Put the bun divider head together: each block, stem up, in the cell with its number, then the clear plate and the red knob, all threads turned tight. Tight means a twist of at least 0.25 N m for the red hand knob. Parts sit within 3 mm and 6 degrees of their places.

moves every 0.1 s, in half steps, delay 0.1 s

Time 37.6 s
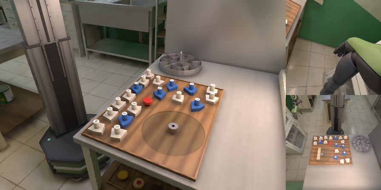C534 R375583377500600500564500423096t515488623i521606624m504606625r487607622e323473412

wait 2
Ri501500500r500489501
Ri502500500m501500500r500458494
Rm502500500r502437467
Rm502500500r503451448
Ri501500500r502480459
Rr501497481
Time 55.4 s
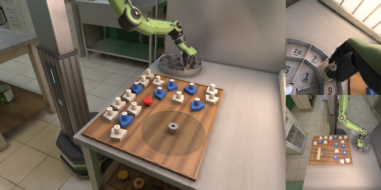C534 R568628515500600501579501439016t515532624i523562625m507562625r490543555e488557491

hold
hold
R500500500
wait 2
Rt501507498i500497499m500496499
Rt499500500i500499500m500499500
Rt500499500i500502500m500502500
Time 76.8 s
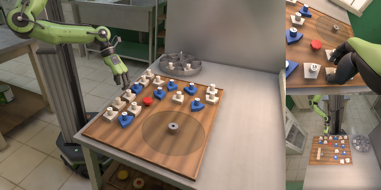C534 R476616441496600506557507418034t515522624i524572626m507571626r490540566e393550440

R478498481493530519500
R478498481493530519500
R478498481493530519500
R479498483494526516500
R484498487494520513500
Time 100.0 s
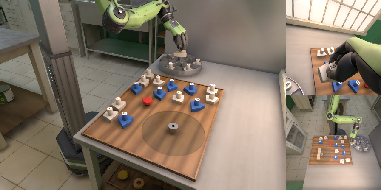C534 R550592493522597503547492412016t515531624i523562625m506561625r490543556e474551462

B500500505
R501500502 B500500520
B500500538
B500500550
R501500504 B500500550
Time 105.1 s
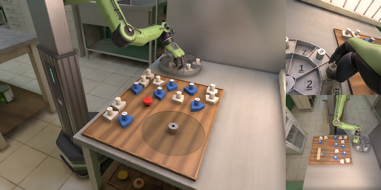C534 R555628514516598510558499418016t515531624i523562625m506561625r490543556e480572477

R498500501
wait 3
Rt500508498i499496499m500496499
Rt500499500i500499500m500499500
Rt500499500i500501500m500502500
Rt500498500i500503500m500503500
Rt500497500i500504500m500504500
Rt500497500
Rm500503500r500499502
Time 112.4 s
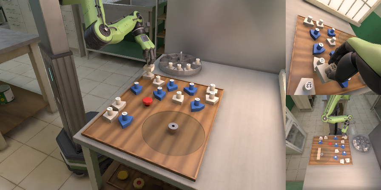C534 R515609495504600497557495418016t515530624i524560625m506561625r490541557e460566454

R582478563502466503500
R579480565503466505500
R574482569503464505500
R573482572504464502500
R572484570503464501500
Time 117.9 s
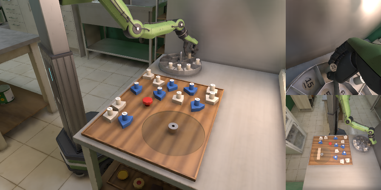C534 R579628558502600503599498512020t515528624i524562625m507563625r490543556e490576516

Rt500496500i500504500m500504500
Ri500505500m500505500r500498504
Rt500499500i500504500r500499505
R500494500r500499505
R503474498r500499505
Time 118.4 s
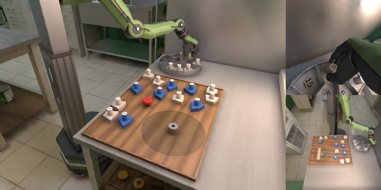C534 R579628558502600503599498512029t514525624i524568625m507568625r490542561e490576516

R508452490497504499500r500499505
R522446469496510501500r500499504
R538456444496518501500
R547478426496522501500
R548496416496524501500
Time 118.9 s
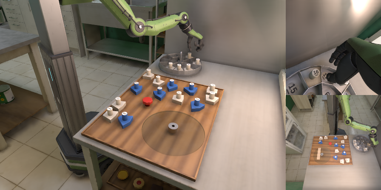C534 R586617547502600499600498500029t515525624i524568625m507569625r490540566e495572512

R547498412497526499500
R546494410497526499500
R543492409497526499500
R540492412497524499500
R534494420497520499500
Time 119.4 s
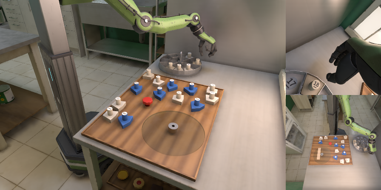C534 R598616524501600497597498477029t515525624i524568625m507569625r490540566e504564506

R525496436498516501500
R514496462500510500500
hold
hold
hold
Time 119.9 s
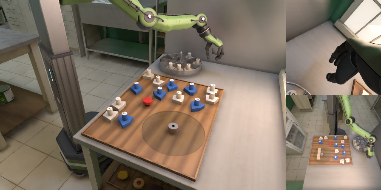C534 R602616515500600496595498469029t515525624i524568625m507569625r490540566e507561504

hold
hold
B500500495
B500500482
R499498498 B500500464
B500500448
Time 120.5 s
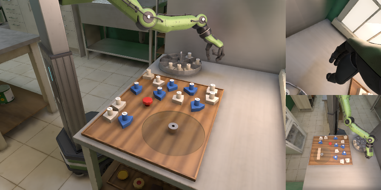C534 R600616505500600496593498465029t515525624i524568625m507569625r490540566e505561499

R499500496 B500500439
R501500497500500500500 B500500437
R500500500 B500500442
B500500453
B500500470
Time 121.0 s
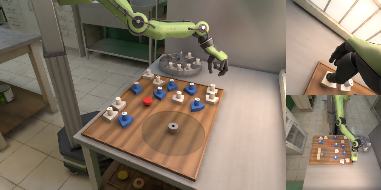C534 R589616463499600496584498445029t515525624i524568625m507569625r490540566e495561478

R501498504 B500500488
R502498506
hold
hold
hold
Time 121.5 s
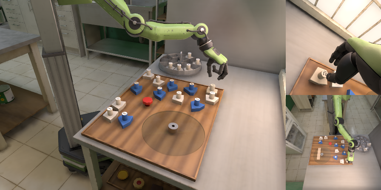C534 R588616460499600496583498444029t515525624i524568625m507569625r490540566e494561476

R499504498500500500500t500499500i500501500m500501500
R499522498502500499500t500497500i500503500m500503500
R499542498504500499500
R498550497
R498546497504500499500
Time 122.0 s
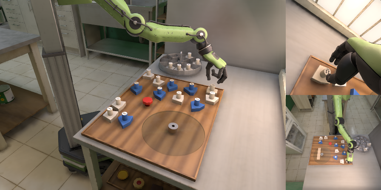C534 R588623459499600498583499444034t514522624i524571625m507571625r490540566e495560478

R499538498
R500526500502498499500
R500514500
R498506501500500500500
R500500500
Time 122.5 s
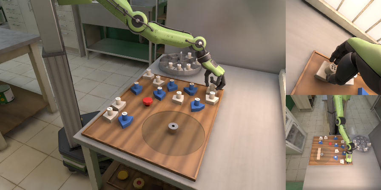C534 R588629459500600500583500444034t514522624i524571625m507572625r490540566e497559479

hold
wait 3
Rt501508500i500491500m500491500
Rt501503500i500499500m500498500
Rt501508499i499496499m499496499r500500499
Rt500503500i500495500m500494500r500500501
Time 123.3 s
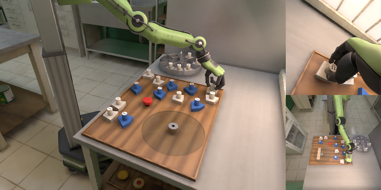C534 R588629459500600500583500444025t515527624i524567625m506567625r490540566e497559479

Ri500496500m500495500r500500501
Rt500502500i500496500m500496500
Rt500503499i499499499m500499499r500500499
Rt501510497i499496498m500496498r500500497
Rt501516495i499493498m499494497
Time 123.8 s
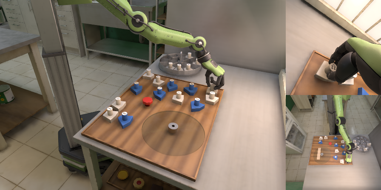C534 R588629459500600500583500444018t515530624i523563625m507562625r490540565e497559479

Rm499493497r500500497
R498486501i499492498r500500497
R499462503496500501500m500492497r500500497
R499438506494500502500r500500497
R495418515493498500500t501514496r500500497
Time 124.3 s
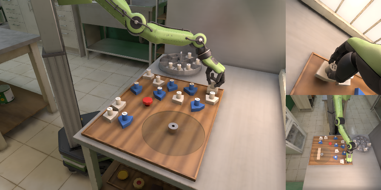C534 R587622459499600497583499444016t515531623i524562625m506562625r490540560e494561477

R482422531491494501500
R463442553493488500500r500501497
R448468570496484501500
R438490577496480501500
R431502577498478501500r500501499
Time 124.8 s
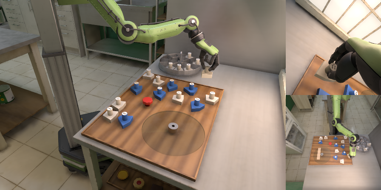C534 R577609473500600491589495454016t515531624i524562625m506562625r490541557e482570473

R426508577501478502500
R425506575501480502500
R424502574501478502500
R421498573503478501500
R422494570504478499500
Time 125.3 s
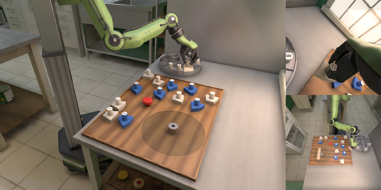C534 R556609491502600492596496473016t515531624i524562625m506562625r490542556e466580473

R421496569506478501500
R417500566506478501500
R424506559506478501500
R436516549505482504500
R456518536505488504500
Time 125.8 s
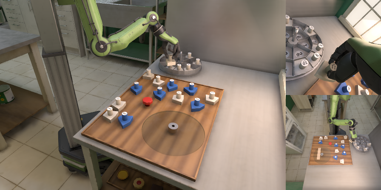C534 R536610507502600496600497491016t515531624i524562625m506562625r490542556e450586476

R480510518
hold
R501502502
hold
B500500505
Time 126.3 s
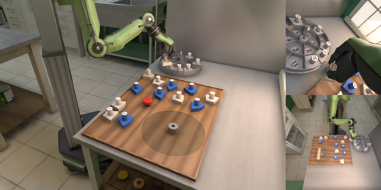C534 R534612509501600498600498494016t515531624i524562625m506562625r490542556e447587477

B500500519
R501498502 B500500538
B500500550
R501500504 B500500551
B500500539
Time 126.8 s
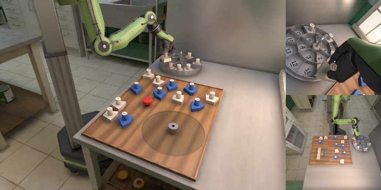C534 R536612527502600498600499507016t515531624i524562625m506562625r490542556e455587484

R499500498 B500500520
hold
hold
R499500498
hold
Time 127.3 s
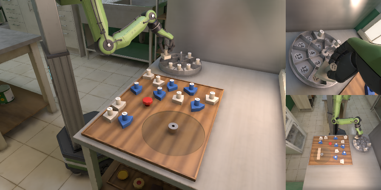C534 R536612531502600498599499510016t515531624i524562625m506562625r490542556e456587485

hold
R498516501502498499500
R497534502503496498500
R497538502503496498500
R498530501
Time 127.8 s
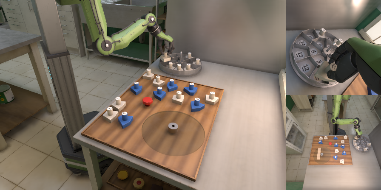C534 R536617532503600500599497512016t515531624i524562625m506562625r490542556e453587485

R498516501
Rm500494498r500501500
R500500500
R500500500
R500500500500500500500
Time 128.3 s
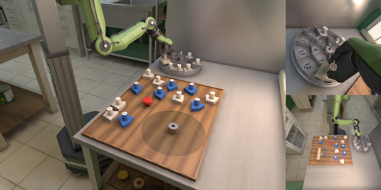C534 R536619532503600500599497513016t515532623i524562625m506562625r490543556e452587484

R501504502
R501510502
R501514502
R500516500501500502500
R499522498
R500526500
